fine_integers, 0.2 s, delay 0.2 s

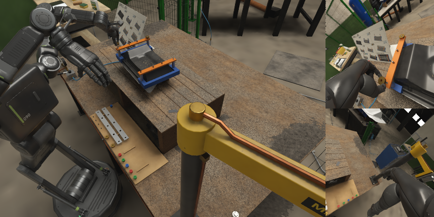R 429 71 639, 0 0 -100, 100 0 0, 96, tips 15 -12 123, 21 106 124, 4 106 125, -13 107 122, -28 104 102. L 152 660 421, 0 0 -100, 19 -98 0, 10, tips 15 -30 124, 16 -65 125, 7 -45 63, -10 -43 56, -22 -42 51. Base. Camera 885 -399 1090, -27 63 -73, 94 33 -5
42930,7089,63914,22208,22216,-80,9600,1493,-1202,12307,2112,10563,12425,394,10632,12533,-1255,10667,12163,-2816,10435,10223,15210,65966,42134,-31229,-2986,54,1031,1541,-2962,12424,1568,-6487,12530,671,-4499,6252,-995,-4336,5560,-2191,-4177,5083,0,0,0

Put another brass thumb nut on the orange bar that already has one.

42943,7093,63910,22216,22223,-98,9600,1492,-1200,12307,2112,10562,12425,393,10631,12533,-1256,10666,12164,-2816,10434,10224,15198,65952,41006,-31171,-2988,-119,0,1606,-4083,12088,1713,-5394,12211,668,-4518,6323,-1007,-4363,5540,-2155,-4176,5084,1,-18,-1
